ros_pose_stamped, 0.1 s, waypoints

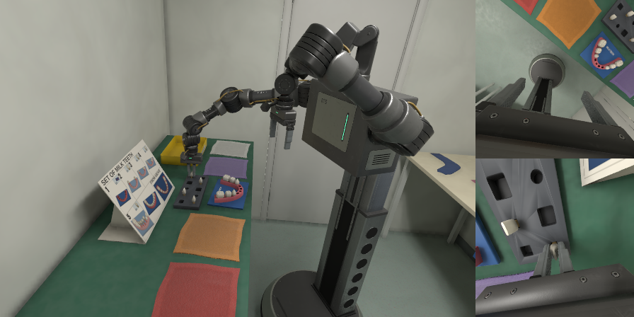R 556 -528 844, 0 -1 -100, 92 -39 0, 14. L 314 -47 1212, 0 0 -100, 0 -100 0, 110. Base. Camera 804 818 1588, -32 -85 -43, -94 33 6
right_pose: {position: {x: 0.5559, y: -0.5277, z: 0.8442}, orientation: {x: 0.833, y: 0.553, z: -0.002, w: 0.003}}
right_gripper: {position: 0.0144}
left_pose: {position: {x: 0.3135, y: -0.0470, z: 1.2124}, orientation: {x: -1.000, y: 0.000, z: 0.000, w: 0.000}}
left_gripper: {position: 0.1100}
base: {forward: 0.0000, left: 0.0000, turn_left: 0.000}

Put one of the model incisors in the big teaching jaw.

right_pose: {position: {x: 0.5561, y: -0.5281, z: 0.8568}, orientation: {x: 0.834, y: 0.553, z: -0.001, w: -0.001}}
right_gripper: {position: 0.0004}
left_pose: {position: {x: 0.3132, y: -0.0468, z: 1.2126}, orientation: {x: -1.000, y: 0.000, z: 0.000, w: 0.000}}
